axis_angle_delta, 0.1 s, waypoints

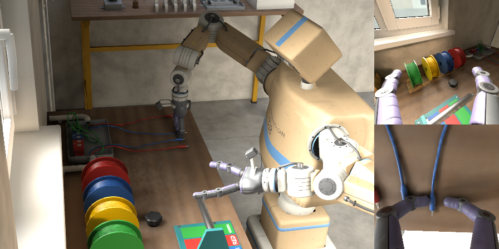R 345 -347 -1, 0 0 -100, 1 -100 0, 23, tips 0 -20 130, 0 19 131. L 409 309 248, 85 -48 -22, -49 -87 -1, 126, tips 0 75 146, 0 -74 147. Base. Camera 743 1488 1090, -20 -85 -49, -98 21 4

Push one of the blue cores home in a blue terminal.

right position: 0.0 0.0 0.0; rotation: 0.75 -0.23 0.62 0.1; gripper: 2.4; thumb: 0.0 -0.1 0.0; index: 0.0 0.1 0.0
left position: 0.0 0.0 0.0
base: 0.0 0.0 0.0
